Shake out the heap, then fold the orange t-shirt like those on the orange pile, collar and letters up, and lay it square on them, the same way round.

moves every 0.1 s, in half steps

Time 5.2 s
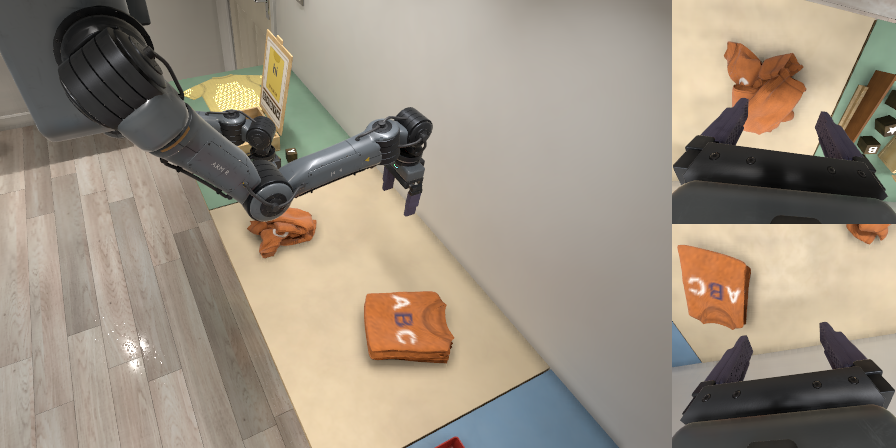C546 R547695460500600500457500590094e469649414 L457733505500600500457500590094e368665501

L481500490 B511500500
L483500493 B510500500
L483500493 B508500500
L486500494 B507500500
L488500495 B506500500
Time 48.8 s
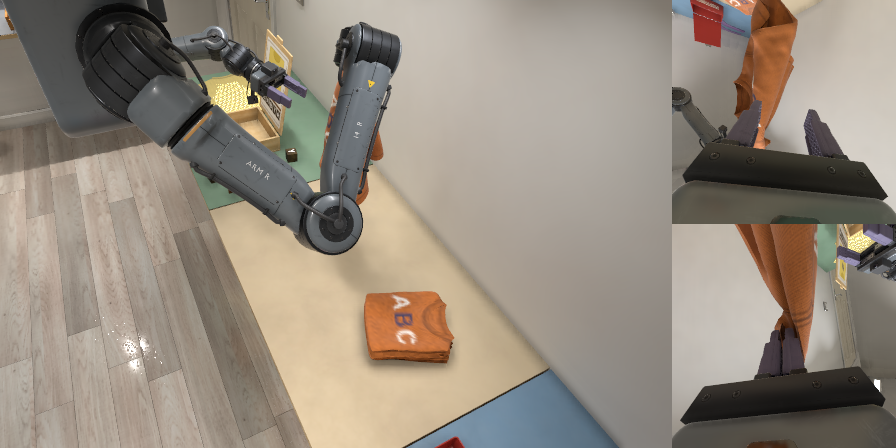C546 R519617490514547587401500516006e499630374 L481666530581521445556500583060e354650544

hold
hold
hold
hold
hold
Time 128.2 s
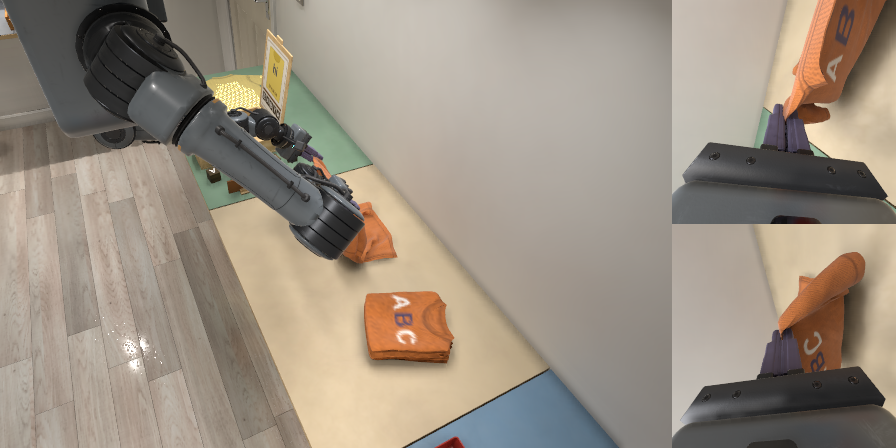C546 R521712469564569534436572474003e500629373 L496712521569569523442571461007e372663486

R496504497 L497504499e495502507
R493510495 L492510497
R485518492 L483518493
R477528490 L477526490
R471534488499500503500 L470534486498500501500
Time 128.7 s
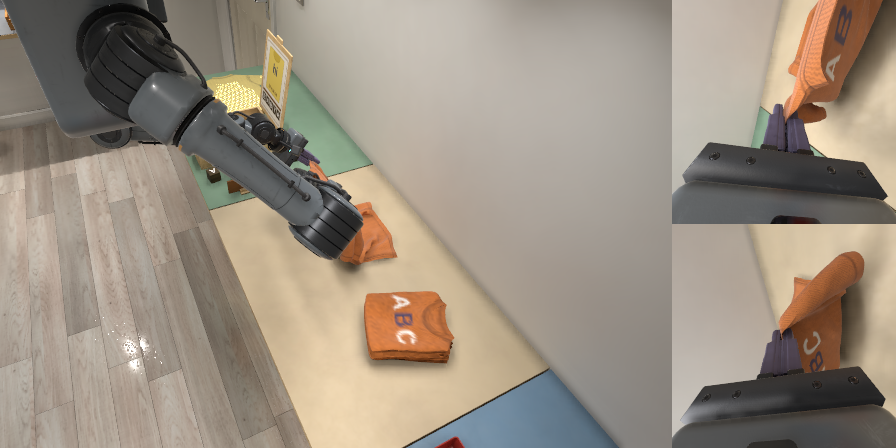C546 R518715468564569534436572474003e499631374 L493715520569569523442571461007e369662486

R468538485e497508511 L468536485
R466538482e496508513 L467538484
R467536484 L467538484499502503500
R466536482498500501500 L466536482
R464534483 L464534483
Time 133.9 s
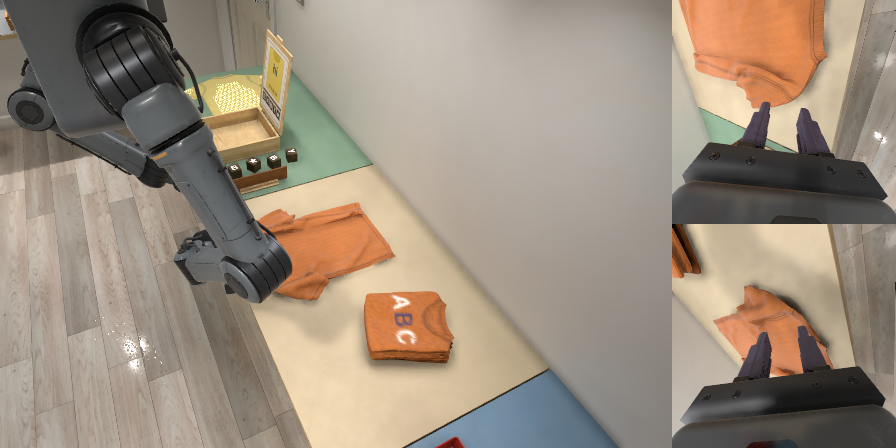C546 R463746439549584524416553489039e471652367 L436746494552584517417554485039e334648481

R514470497504524516504 L509472509509524518503
R515470499504524516500 L509472513509522518500
R513472500507522517503 L508470511509522518504
R515472499507522517500 L510470511509524518500
R514470502505522518504 L511472512509524518504
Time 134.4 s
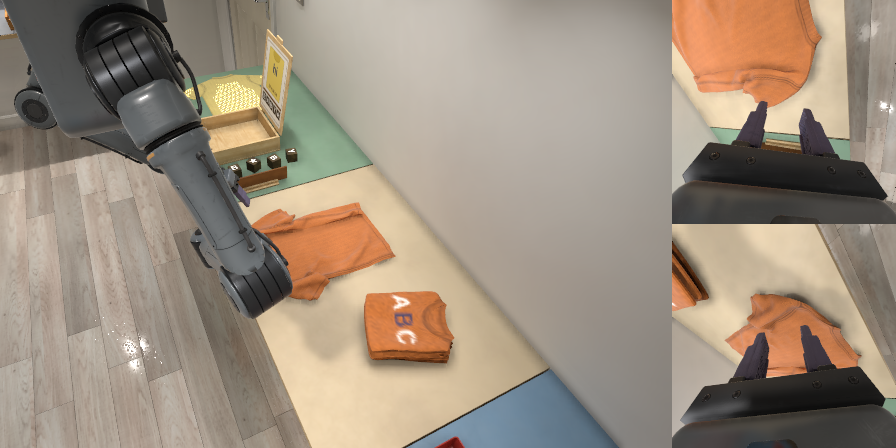C546 R467738438540590518408538511046e472647356 L438737497540590514409539509046e335650486

R513470504505522518500 L509472513510522519500
R513470504504522516500 L510470511509524518500
R511468503503524514500 L510468511506526515500
R510466506503526514505 L510468511503526514505
R512468505500528513500 L511468508502528512500
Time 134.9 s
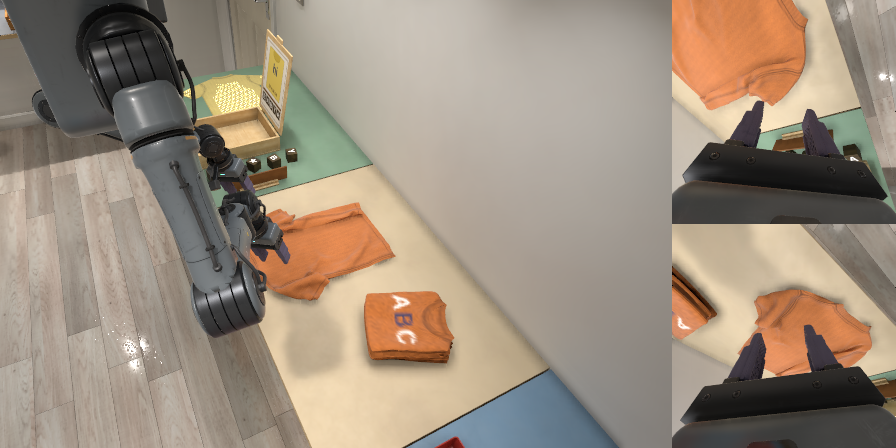C546 R470729439529595513409523533055e461646347 L441729500529595512409524533055e340654495

R512468505499530512500 L511468508502528512500
R513466507499528512500 L509468509500528513500
R514466506499528512505 L511466508499528512505
R516466505499530512500 L511466508499528512500
R516466505501530511503 L512466510500528513500
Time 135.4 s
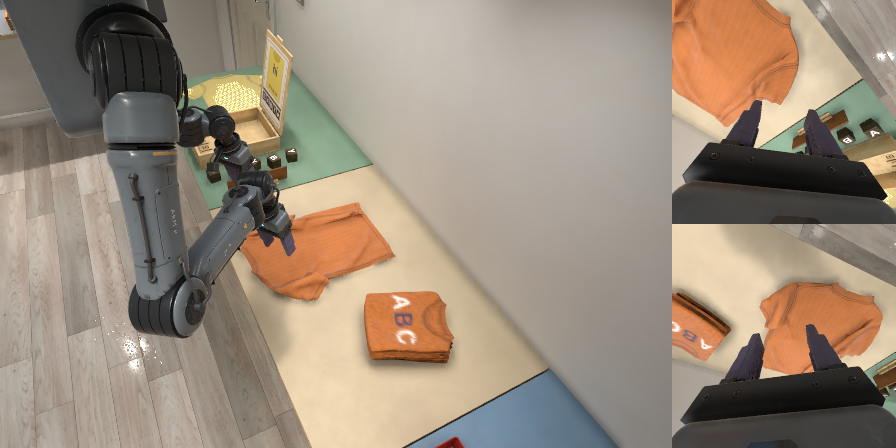C546 R473720441520598506419513557060e436654352 L444719502521598506419514557060e346657507

R516466505501528511500 L512466510500528513500
R514466506498528510500 L512466510499528512505
R515466508498530510500 L512466510499528512500
R515466508499528512505 L515466508499528512500
R513466507499528512500 L514466509499530512500
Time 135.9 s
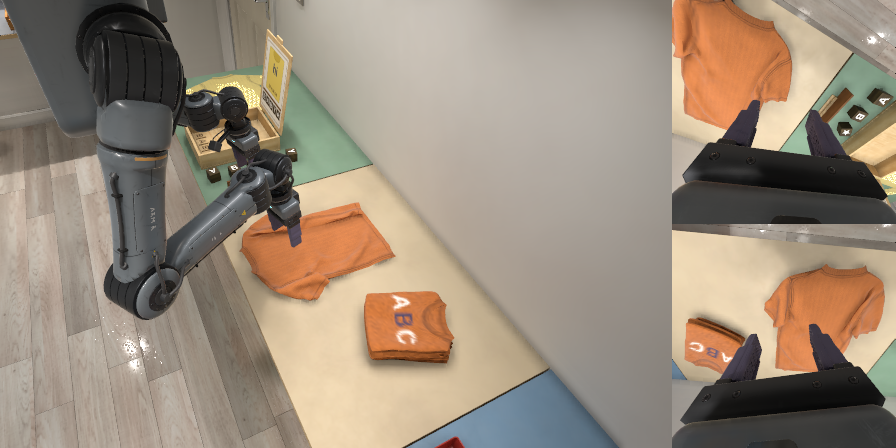C546 R477710442510600502437505577068e422660366 L447710505510599502437505577065e354660514

R513466507499528512500 L512466510499528512505
R514468506498526510500 L512470510499524512500
R511474508500522509500 L511474508501522511500
R507482505499516507500 L509482504499516507500
R504488503500510504503 L504490503500508504500
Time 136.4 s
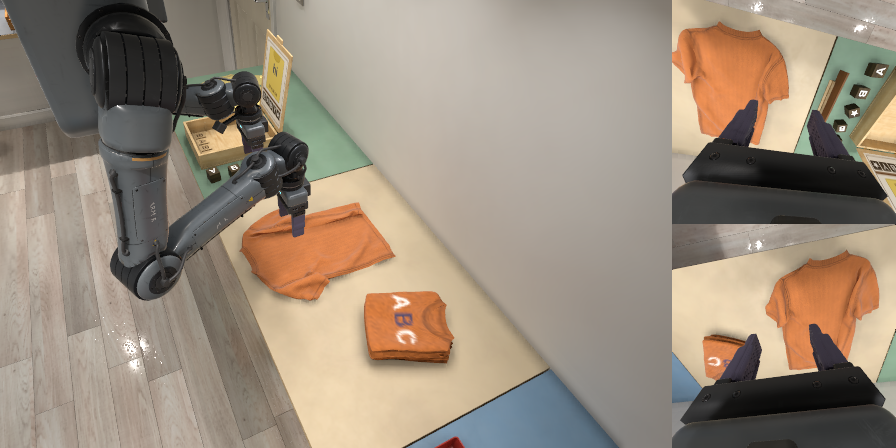C546 R480702444500600500455500589068e421662376 L450702507501600500455500589070e362662516

L502496499501504502500
L500498500
hold
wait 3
B500499502
B501495508
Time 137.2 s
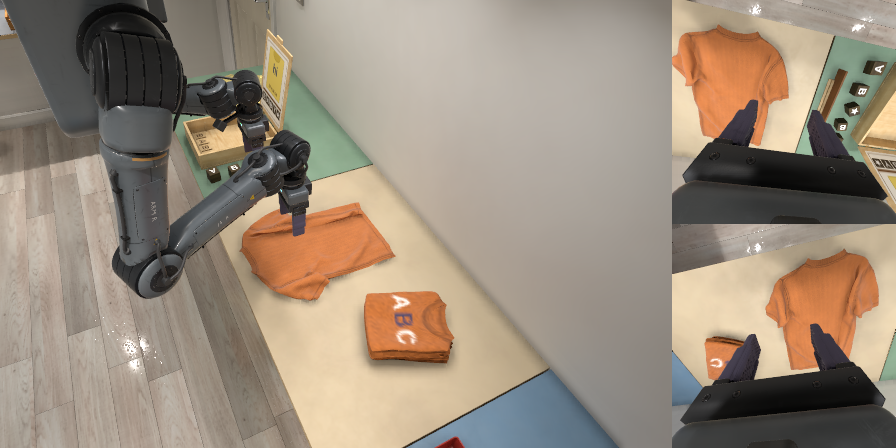C546 R481702444500600501457499590071e421663377 L450702507500600500457500590070e363662516

B503490516
L502500499 B505485525
B507480533
B508475541
B510471549
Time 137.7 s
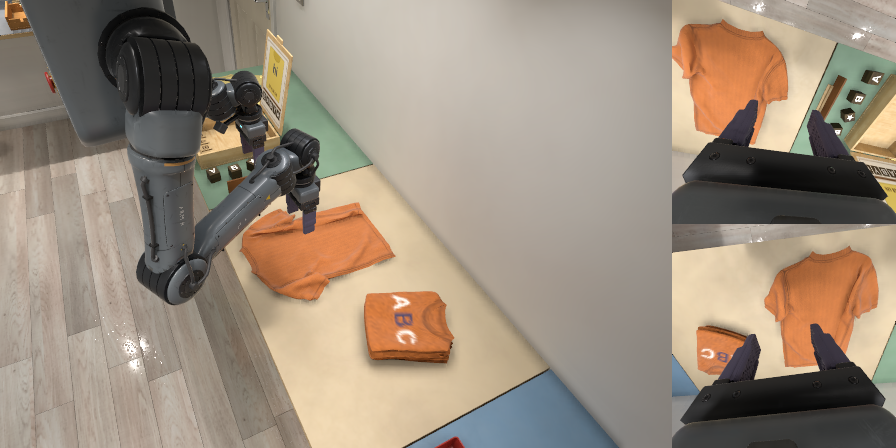C546 R487702446500600500447500585071e435663373 L450702506500600500447500585070e362662505

R502500499 B511467555
B513464561
B514461566
B515458571
B516456574
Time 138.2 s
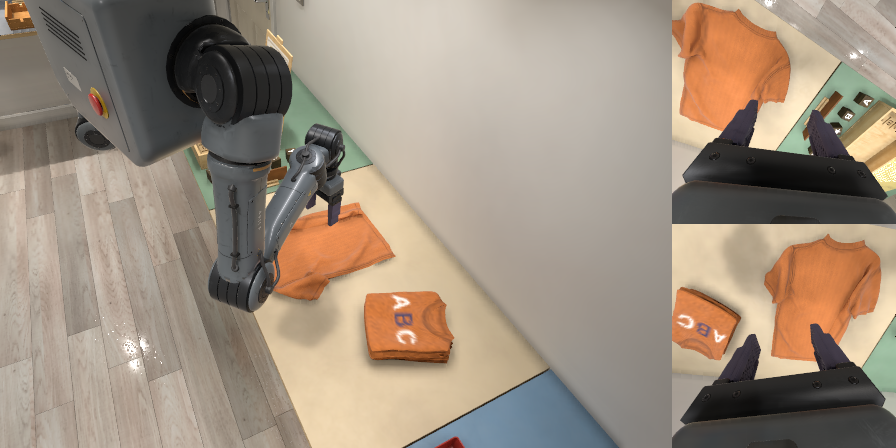C546 R500702453500600500428500570071e467663370 L450702502500600500428500570070e364662480

B517455577
B518453580
B518453581
B518453581
R498500501500500500500 B517453579
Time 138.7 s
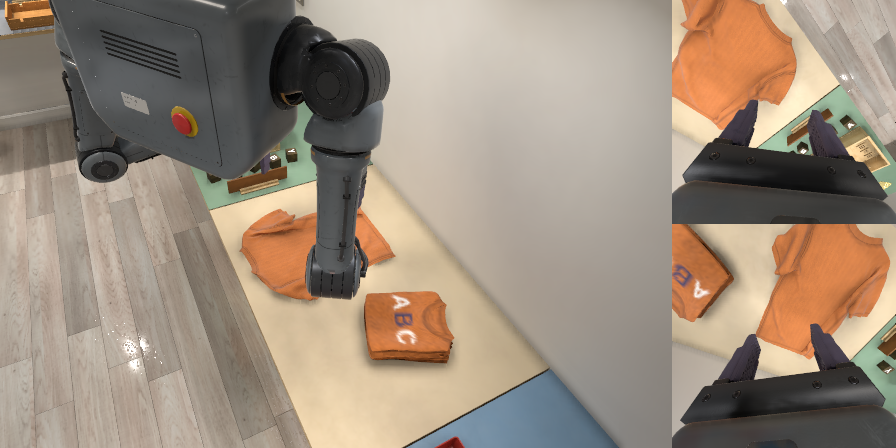C546 R513702466500600500411500545071e508663377 L451702497500600500411500545070e376662451

B517454578
B517456575
R501498502 L499500503500500500500 B516458572
B514461567
B513464561
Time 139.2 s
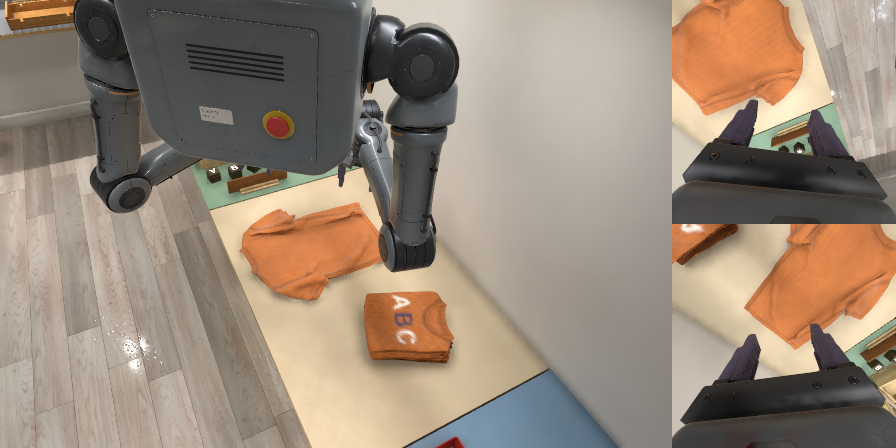C546 R522702481500600500402500518071e541663394 L453702494500600500402500518070e395662428

B511467556
B510470550
B508475542
B507479534
B505484526
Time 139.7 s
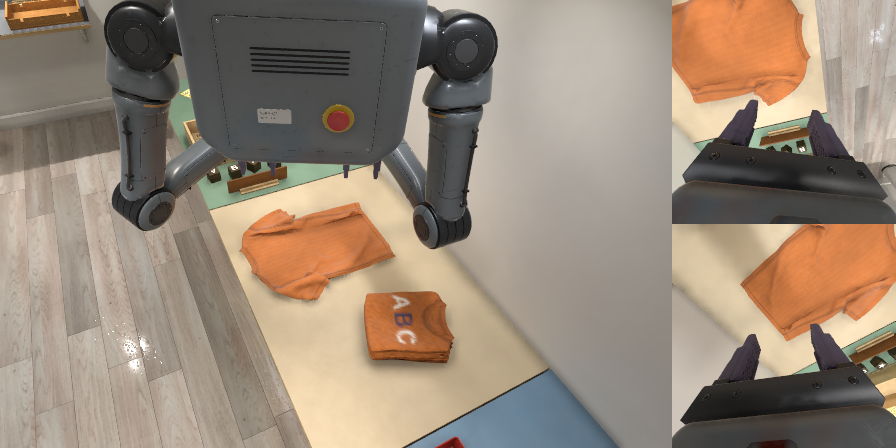C546 R525702492500600500400500500071e560663410 L455702492500600500400500500070e409662417

B503489518
B501495510
hold
hold
hold
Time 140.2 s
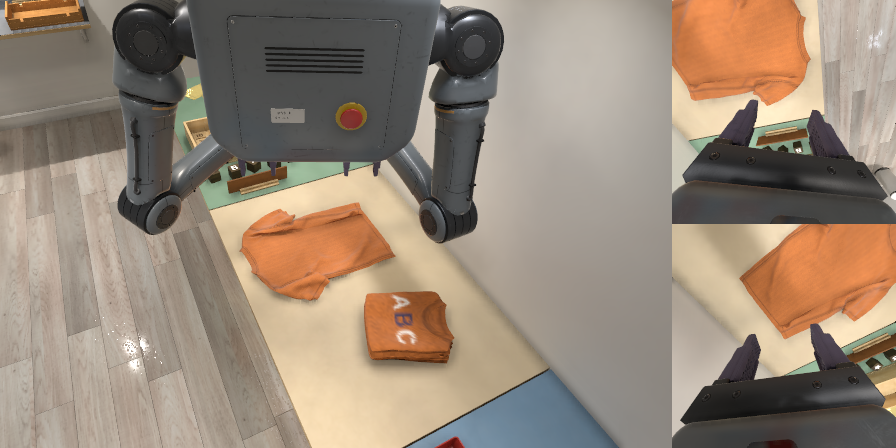C546 R525702494500600500400500496071e563663413 L455702491500600500400500496070e412662415

hold
hold
R500504500 L500504500
R500518500e500518500 L500518500e500518500
R500534500e500536500 L500534500e500536500
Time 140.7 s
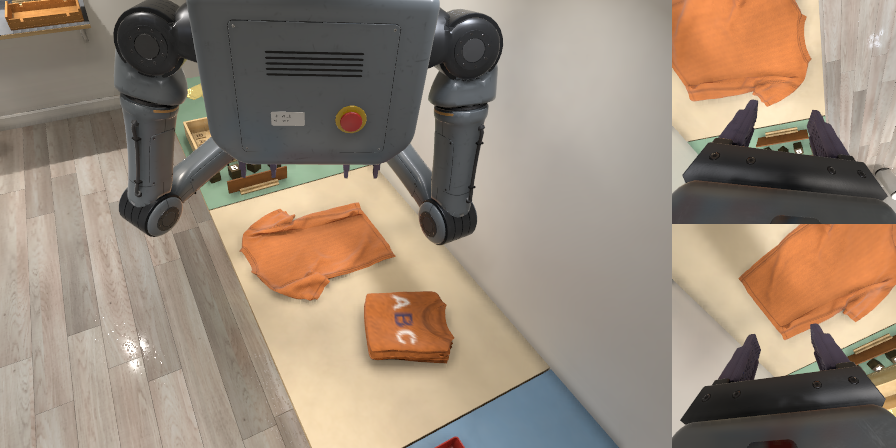C546 R525705494500600500400500496071e563664413 L455705491500600500400500496070e412663415

R500544500e500544500 L499546498e500544500
R500550500e499542498 L500550500e503542496
R500548500e499540498 L500548500e503542496
R500542500e500540500 L500542500e500540500
R500534500e501540502 L500534500e496540502
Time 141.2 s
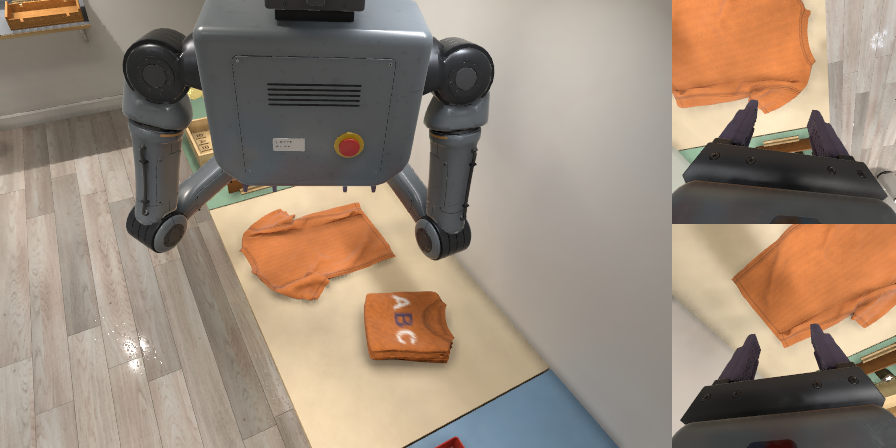C546 R525717494500600500400500496071e563676413 L455717491500600500400500496070e413675414

R500522500e501536502 L500522500e496536505
hold
hold
hold
hold
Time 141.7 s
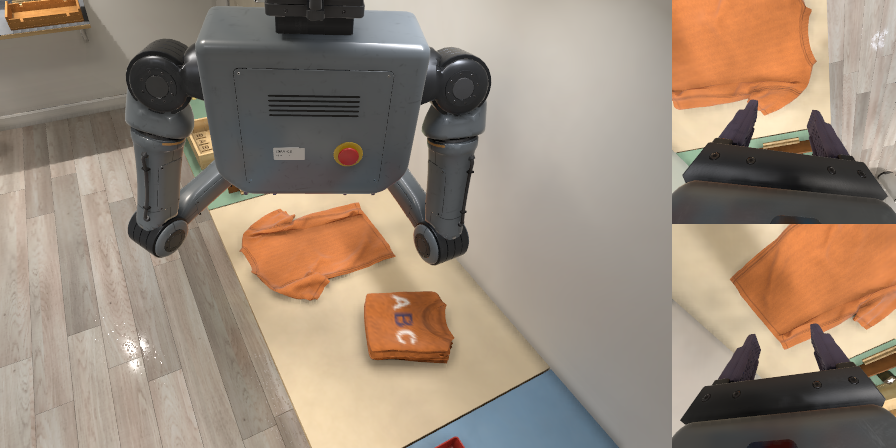C546 R525719494500600500400500496071e563680413 L455719491500600500400500496070e412679415

hold
R500504504502498499500 L502504504500502500500
R500508509502494499497 L505510509503508501497
R501514520504490500500 L509516518505514502500
R500522530508486498500 L512524523508518503500
R501528536510482497500 L516530530511524503500
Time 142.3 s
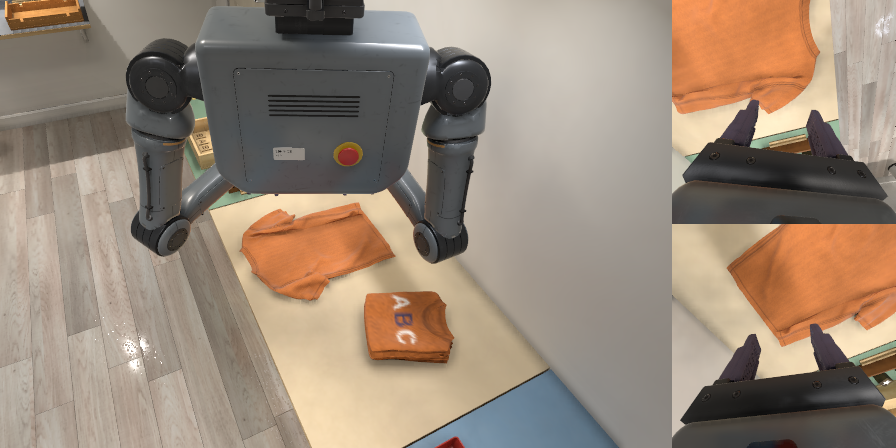C546 R525722498501600504401501489068e563680415 L457723495499600504400499506067e413680416

R502528538512478498497 L517532532511528503496
R502528538512478498500 L517532532511528503500
R501528536512478498500 L518532531511528503500
R500526534512478498500 L516530530513528504500
R501524531512478496497 L515528528513528504495
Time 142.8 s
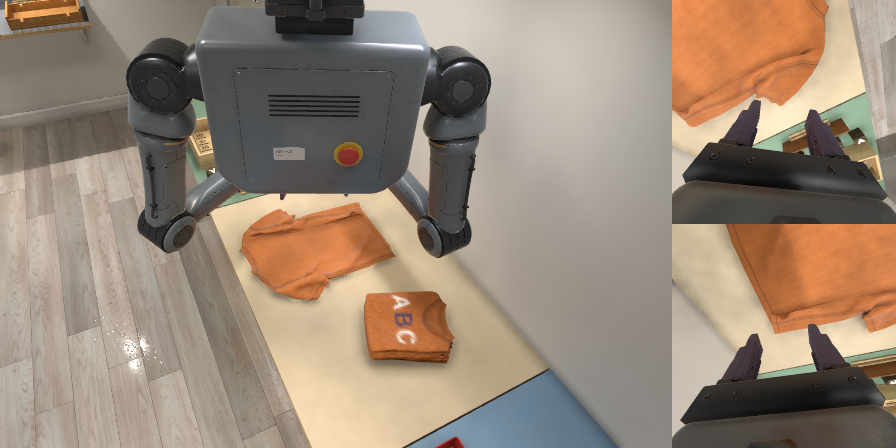C546 R525730508501599515405506469065e566681420 L462732504497599515405493532063e415681420

R500520530512478496500 L513526525511528503500
R501516529511478499500 L512524523511528503500
R500512522511478499500 L507522519511528503500
R499510519508476498497 L504520516508528503500
R500508518503476496500 L505518513502528504500
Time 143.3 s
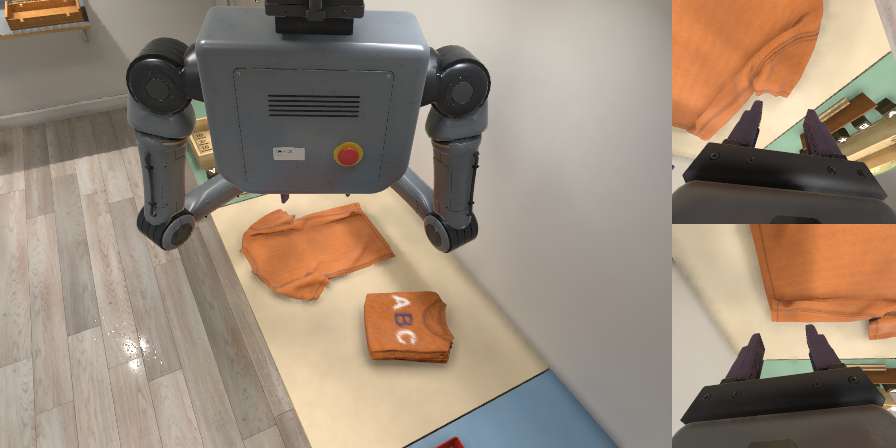C546 R525734515499597525414512450059e570680423 L464738510499597525418485555058e415681421

R498506514498476496500 L506518511498530505500
R499504512497476495500 L503516510497530506500
R500506509495476496500 L502516508496530505500
R501504511495476496500 L504516507496530505500
R498504510495474496497 L501516506496530505500
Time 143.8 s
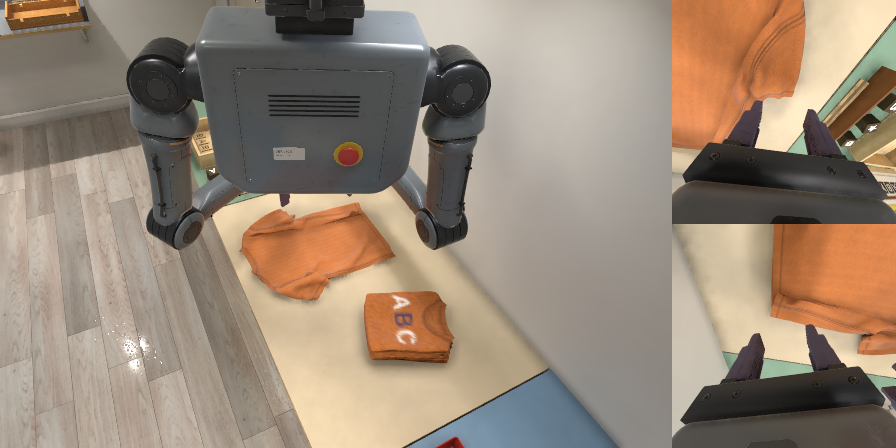C546 R525736519498598521429514431059e565681426 L465743512501598521438484577058e419681422

R500504509495474496500 L502512508496528505500
R502504508495476496500 L503512505496528505500
R501504506495476496500 L501512506497530506500
R499502507497476495500 L500512504497530506500
R499502507497476495500 L503512505496530505500
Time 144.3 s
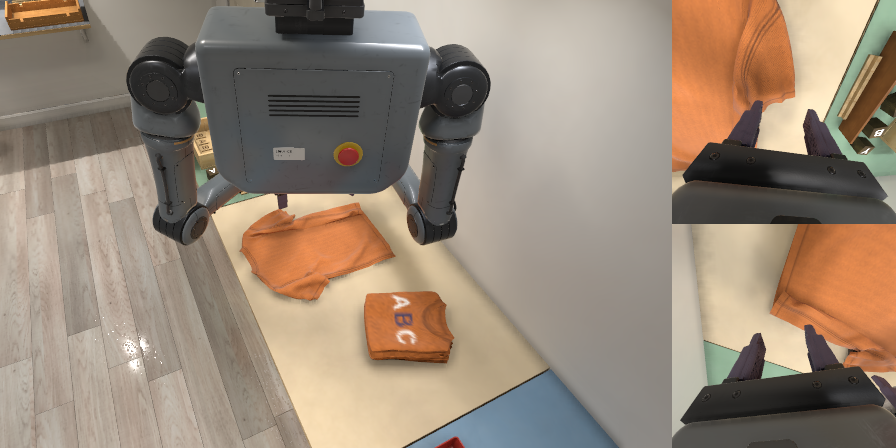C546 R525737521498598517448514416056e561682429 L465746514501598517463484592058e421682426

R501504506495476496496 L503512505496530505500
R501502506495476496500 L500512504496528505500
R499502507495474496500 L499512503496528505500
R501502506495474496500 L502512504497530506500
R501502506495476496500 L503512505497530506500
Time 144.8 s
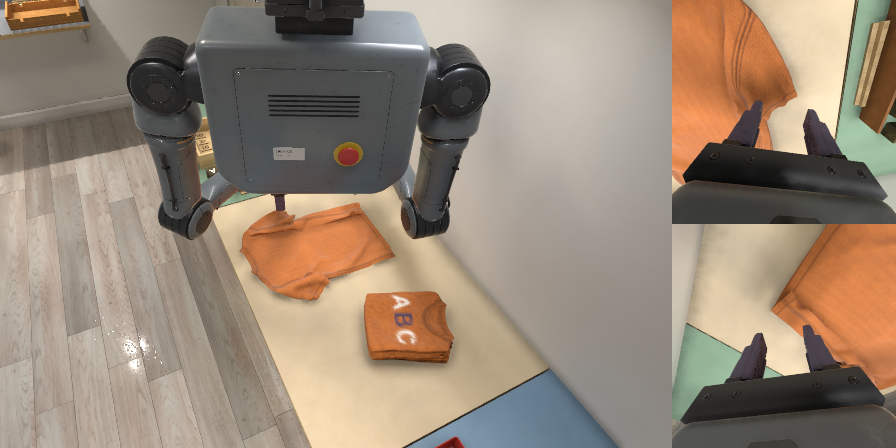C546 R525738523498599513471512405052e557682433 L466750515501599513491487599058e423682430

R499504507495476496500 L500512504496530505500
R500502509495474496500 L500512504495530503500
R500502509495472496500 L501512502493528504500
R499502507496472497500 L503512501493528504500
R498502505495470498500 L504512503492528502500
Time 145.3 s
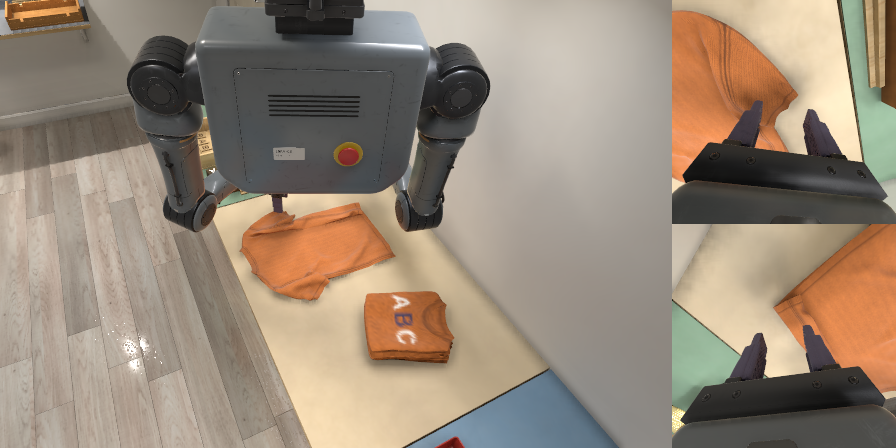C546 R525738525500600508496508400052e554682438 L466753516500600507520493598058e424681436

R498502505495470498500 L501512502490528503500
R499502507495470498500 L501512502490530503500
R499502507495470498500 L501512502492530502500
R499502507495470498500 L501512502493528504500
R499502507495472498500 L501512502493528504500
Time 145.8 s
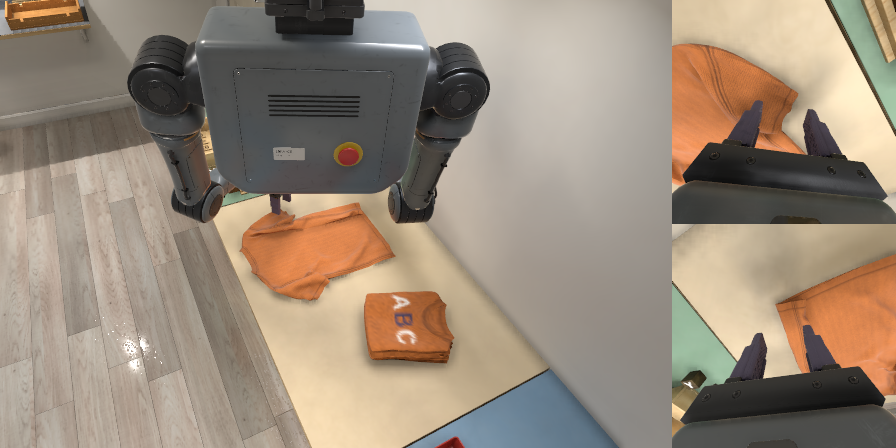C546 R525739527499600503526503403052e550681444 L467757516498600499546502589058e427680442

R501502506496474500500 L501510502492526502500
R500500504497478499500 L500508500494522501500
R499500503497484499500 L500506500496516500500
R499502503497490499500 L500504500496510502500
hold
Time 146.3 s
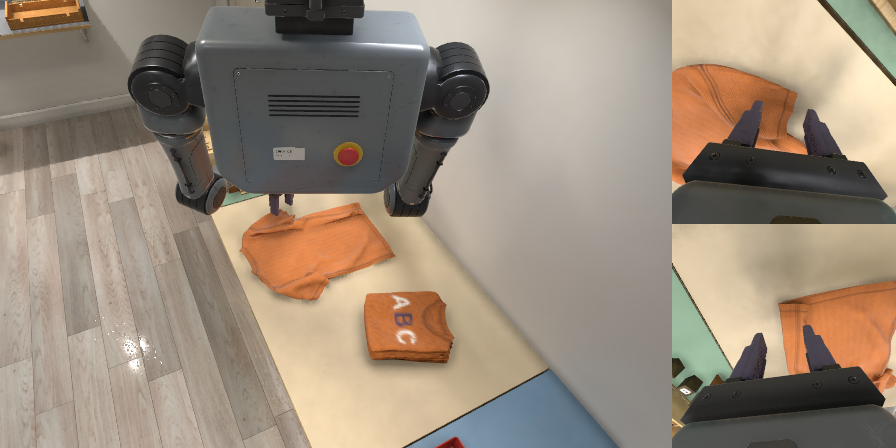C546 R525739528500600500543500410052e548680447 L467759517496600495562507578058e429679447

hold
hold
L500504500
L500508500
L500516500
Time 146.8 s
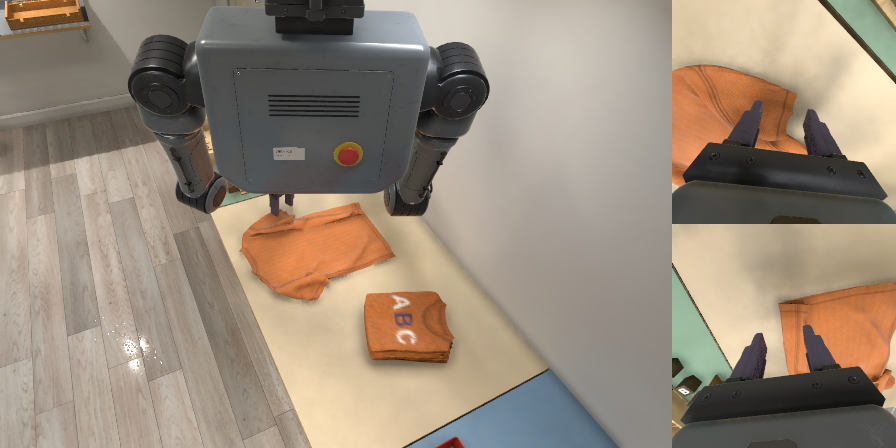C546 R525739528500600500543500410052e548680448 L467760517495600495562507578058e428679448

L498522501
L498524501
L498524501
L498518501
L498510501
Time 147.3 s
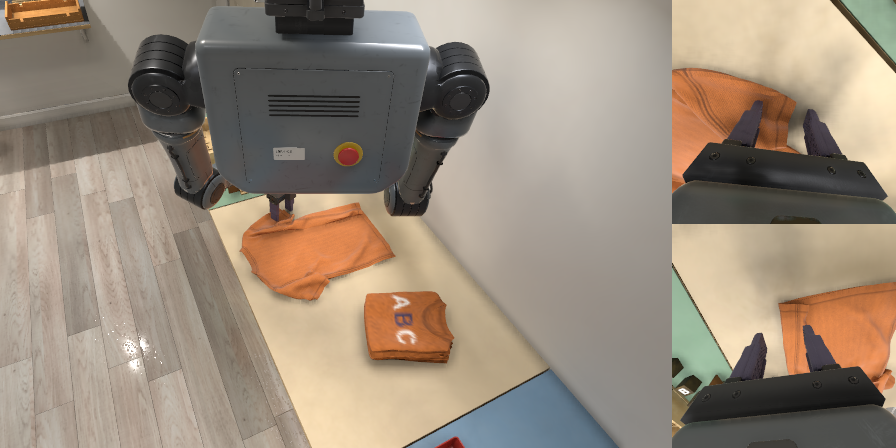C546 R525739528500600500543500410052e548680448 L466766517495600495562507578058e427678451

hold
hold
hold
L500502500500500500490
hold
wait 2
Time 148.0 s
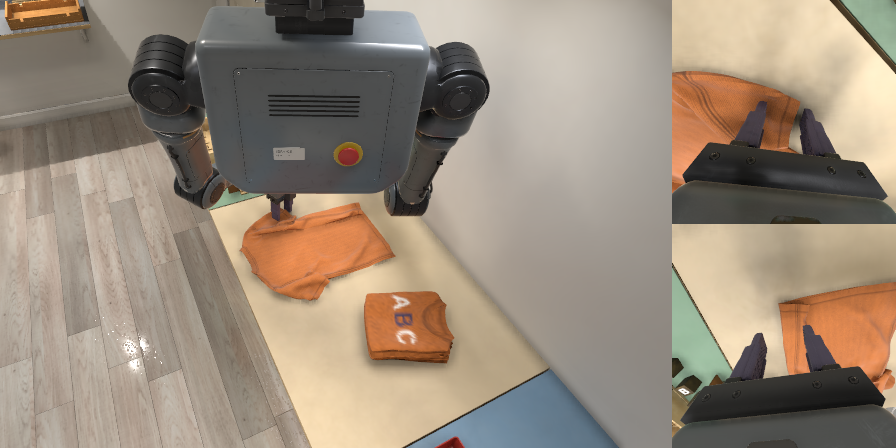C546 R525739528500600500543500410052e548680448 L467766517496600495562507578048e427678451

L499502498
hold
L499502498500500500492
hold
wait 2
L500502500500500500490
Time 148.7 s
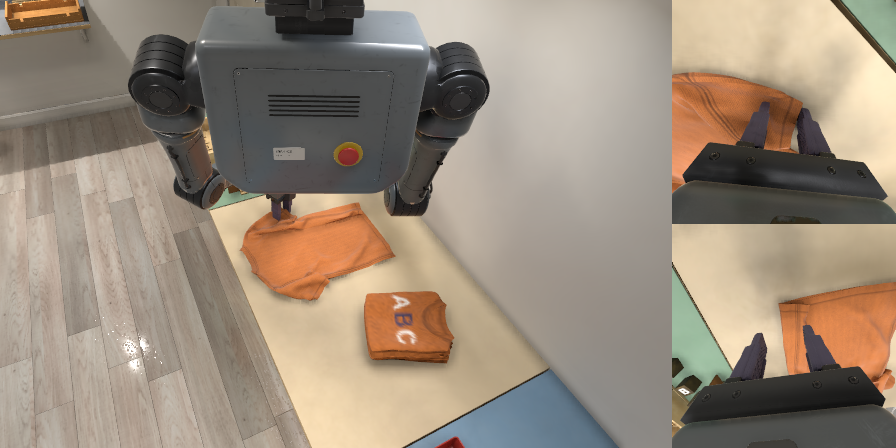C546 R525739528500600500543500410052e548680448 L466766517496600495562507578040e427678451

L500502500500500500490
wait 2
L500500500500500500490
L500500500500500500490
L500502500500500500490
hold
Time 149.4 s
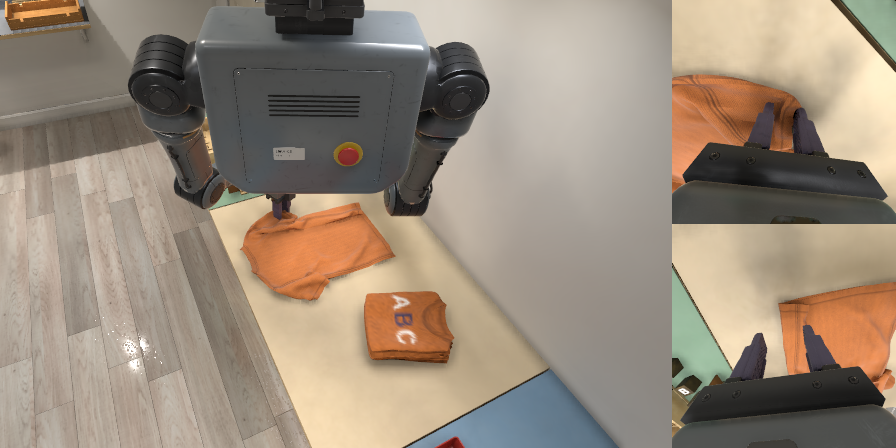C546 R525739528500600500543500410052e548680448 L466766517495600494562507578023e427678451

hold
L502502499500500500503
L502502499500500500493
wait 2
L500502500502500499490
hold
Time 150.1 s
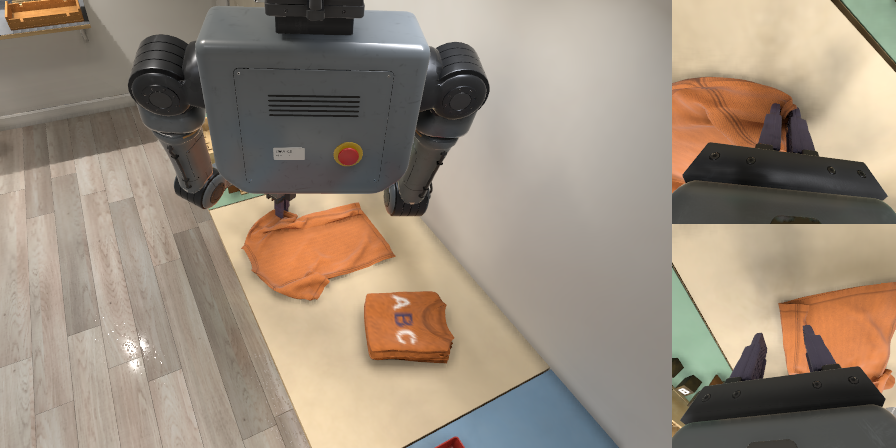C546 R525739528500600500543500410052e548680448 L466766517496600495562507578014e427678451

hold
L500502500500500500494
hold
hold
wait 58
L498500501500498500500
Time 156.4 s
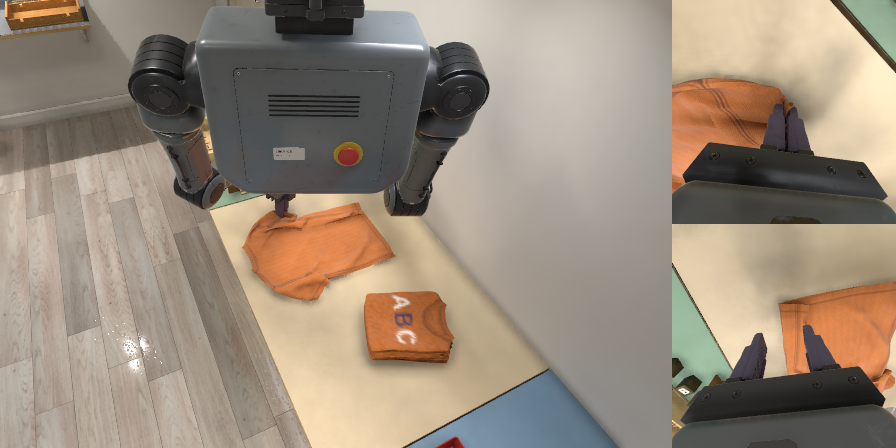C546 R525739528500600500543500410052e548680448 L466766517496600495562507578007e427678451

L494496501502494499500
L488492504504488498500
L482488505504484498495
L477484508504480498500
L475484508505478497500
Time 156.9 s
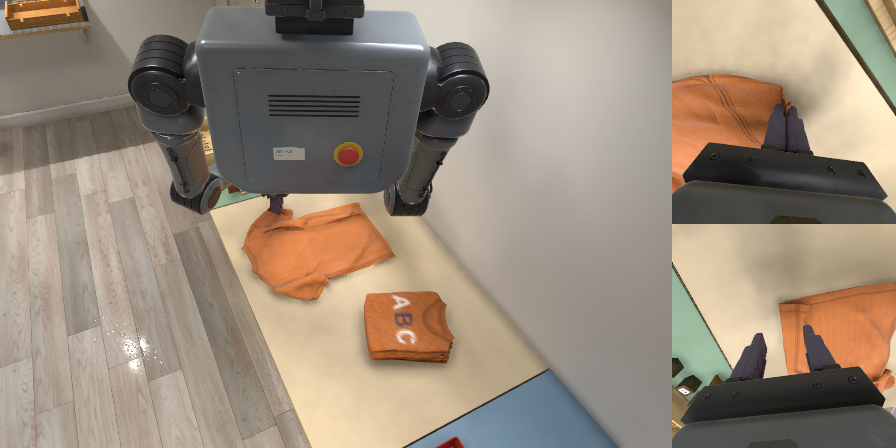C546 R525739528500600500543500410052e548680448 L462763518498600497550504586006e425679447

L475486508505478497500
L477492508505478497500
L477496508504476498500
L474498507502476499500e503504485
L474500507500476500500
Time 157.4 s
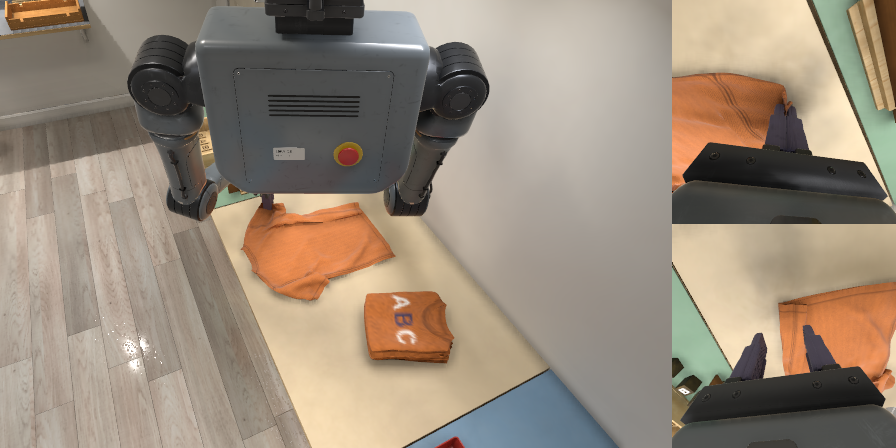C546 R525739528500600500543500410052e548680448 L455761520500600500530500595004e424680442

L475502504500476500500
L474504507500478500500
L476504506500478500500
L478506505500478500500
L481506503500482500500
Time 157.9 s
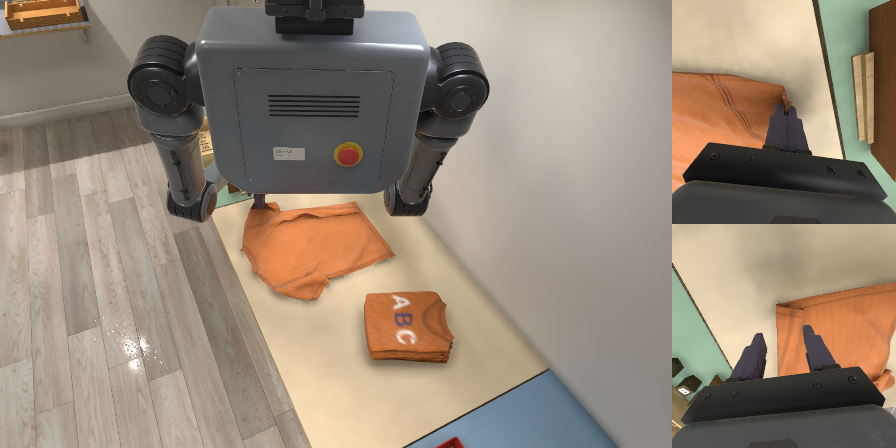C546 R525739528500600500543500410052e548680448 L448762522500600500509500600004e424681441

L488504502501488502500
L492504502501492502500
L496502500500496500500
L498500501
hold
hold
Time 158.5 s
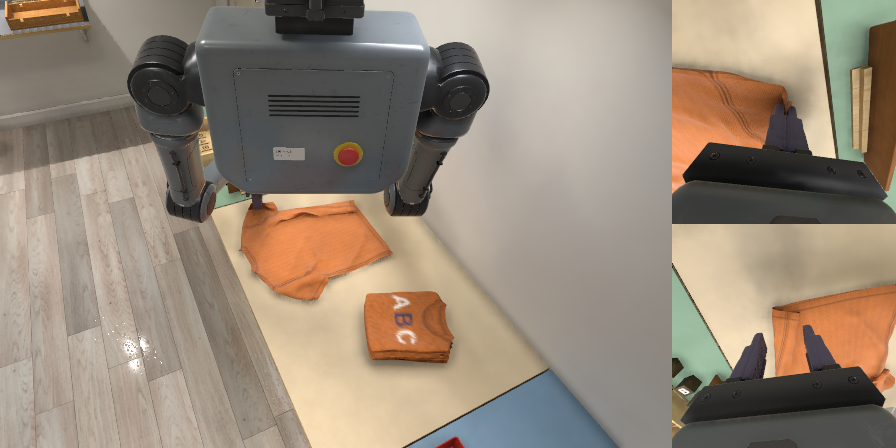C546 R525739528500600500543500410052e548680448 L447763522500600500504500600004e424681441

R499504498500502500497
R498510496500504500495
R498522496500506500500
R498532496500510500500
R495538496500514500497
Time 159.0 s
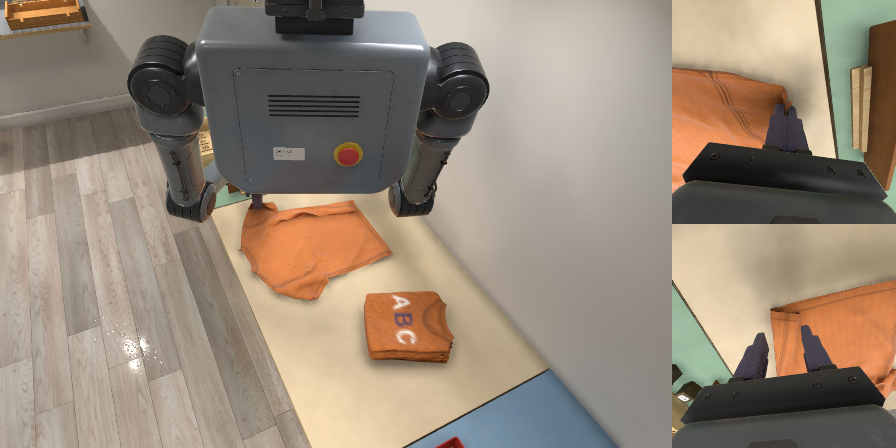C546 R524744527500600500539500408047e552680448 L447763522500600500504500600004e424681441

R493542495500516500493
R494544497500516500500
R496544497501516502500
R499544498501514502500
R499544498500510500500
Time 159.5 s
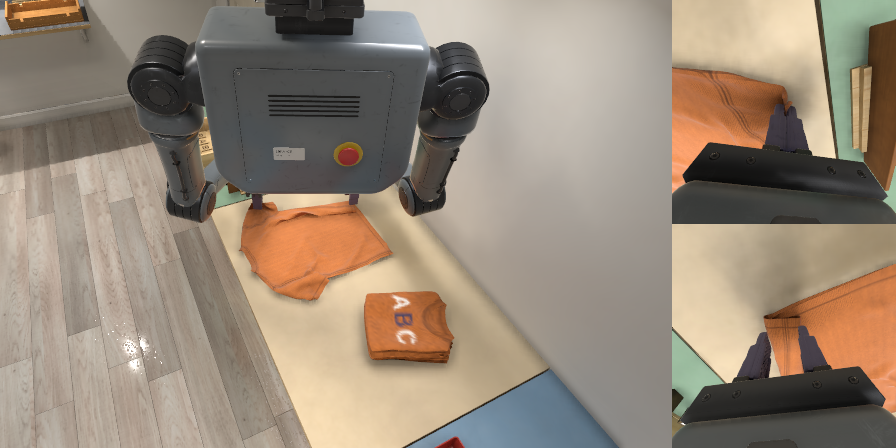C546 R523756526500600499525499403040e558680450 L447763522500600500504500600004e424681441

R500540500502506499500
R500532500 L500500500
R502522499
R500514500500500500497
hold
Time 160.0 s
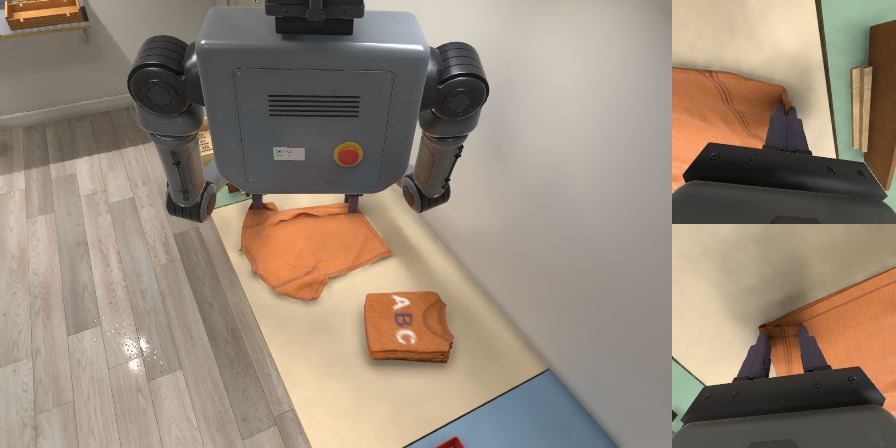C546 R523764526500600500522500402039e560679453 L447763522500600500504500600004e424681441

R500502500
R500502500500500500490
R500500500500500500490
hold
R499500498500500500503
R500500500500500500495
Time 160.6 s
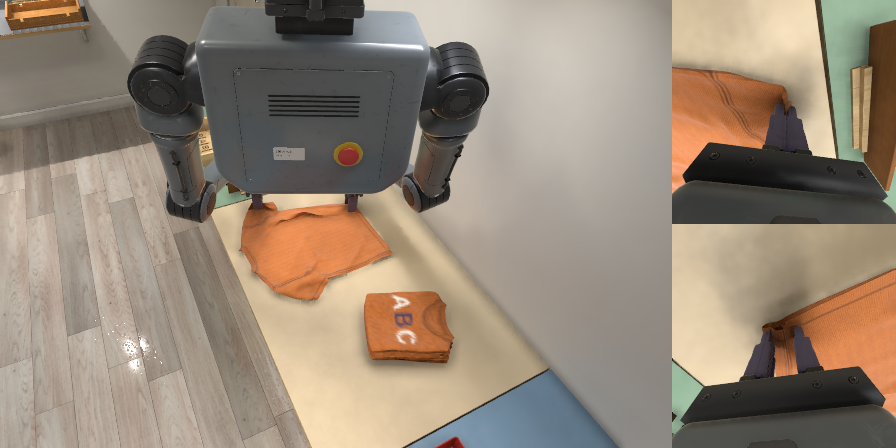C546 R523764526500600500522500402029e560679453 L447763522500600500504500600004e424681441

hold
hold
hold
hold
hold
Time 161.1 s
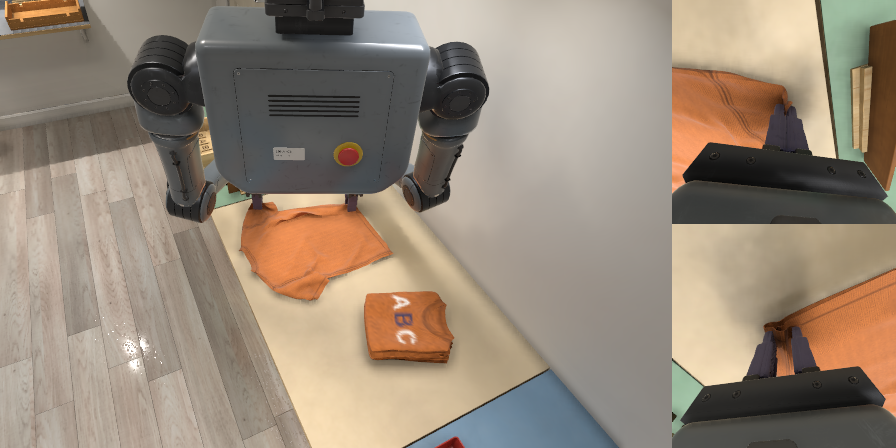C546 R523764526500600500522500402024e560679453 L447763522500600500504500600004e424681441

R500500500500500500493
hold
hold
hold
R500500500500500500494
hold
